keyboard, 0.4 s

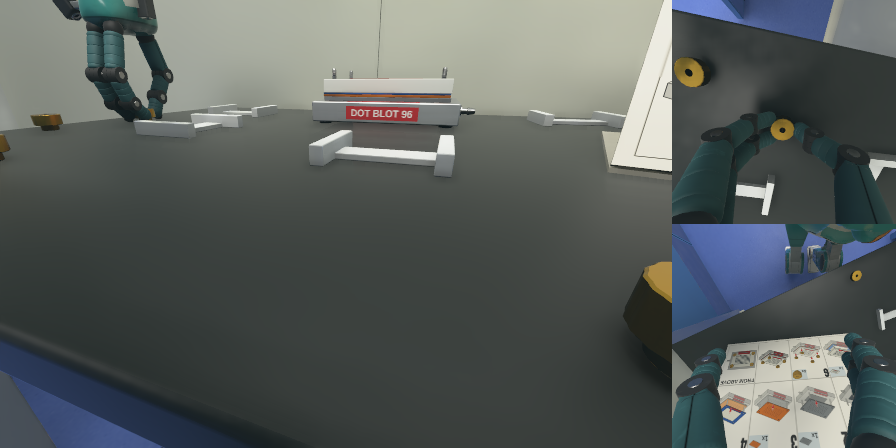R 289 -206 -15, 0 100 0, -77 0 64, 126, tips 0 -75 146, 12 74 147, -12 74 147. L -260 33 441, -1 100 0, 21 0 98, 17, tips 0 18 145, 12 -17 146, -12 -15 146. Base. Head 40 25. Camera 51, 0 42 91, 100 0 0

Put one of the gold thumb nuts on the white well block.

L> r7 x15
